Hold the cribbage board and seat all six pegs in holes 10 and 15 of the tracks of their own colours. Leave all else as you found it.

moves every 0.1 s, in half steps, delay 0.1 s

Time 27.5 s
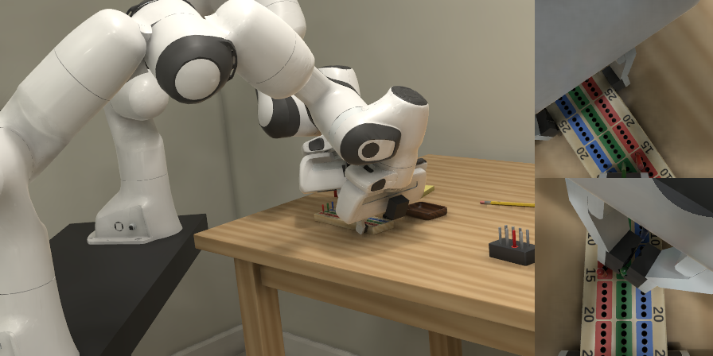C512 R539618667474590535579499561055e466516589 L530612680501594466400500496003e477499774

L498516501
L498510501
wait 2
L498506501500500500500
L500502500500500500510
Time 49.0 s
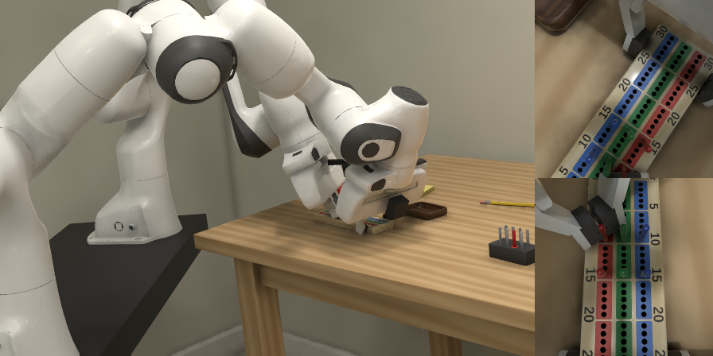C512 R539618667474590535579500561055e466516589 L523614682533594489470500405003e456484735

R500500500 L500502500500500500509
hold
hold
hold
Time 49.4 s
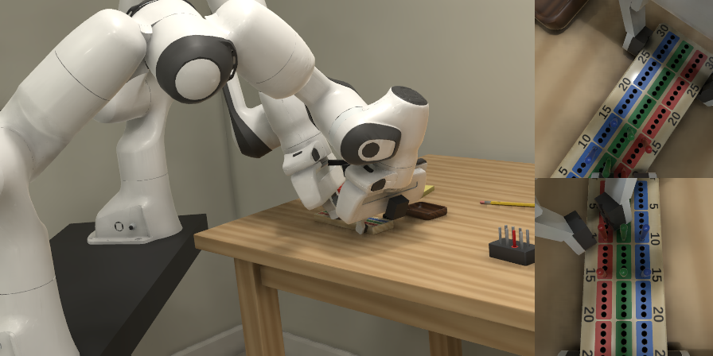C512 R539618667474590535579500561060e466516589 L523614682533594489470500405013e456484735

hold
R500498500 L500498500
R500488500 L502488499
R500476500 L502476499
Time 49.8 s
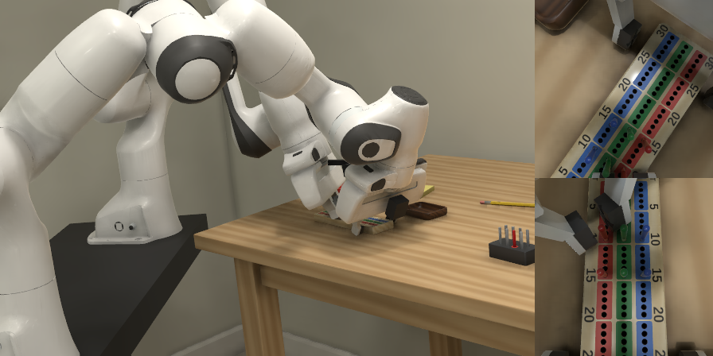C512 R539617667474590534579500561076e466515589 L523614682533594489470500405012e456484735

R502460499 L496462501501500502500
R501452497 L490452502
R505442496 L481440505
R504442494 L469436510
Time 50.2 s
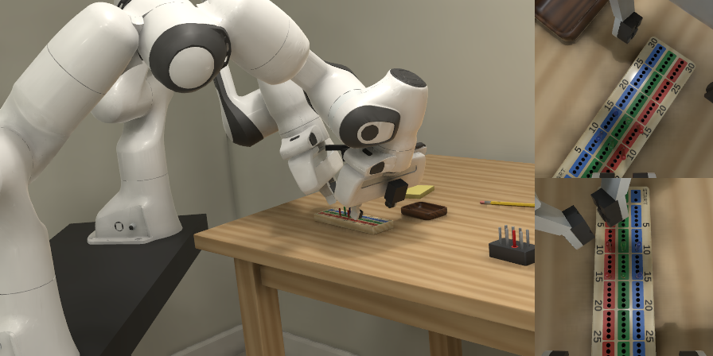C512 R539608667474590534580500561076e464511588 L522605682532594489470500405012e451479740

R504450494 L460440513
R504462494 L460450513
R503476497 L469464510
R502486499 L479478508
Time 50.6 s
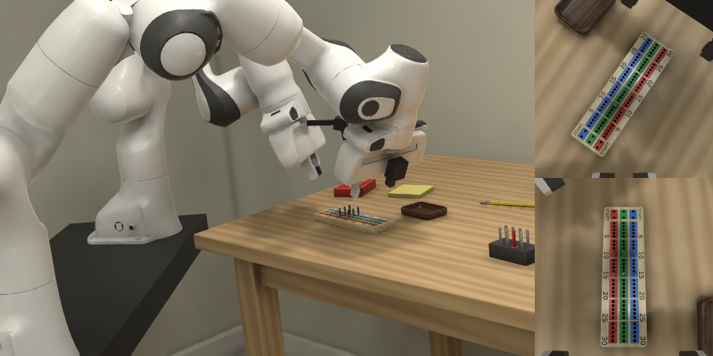C512 R540598666474590534580500561076e461507587 L514592685533594489469500405012e436472746

L489492504
hold
R500500500
hold
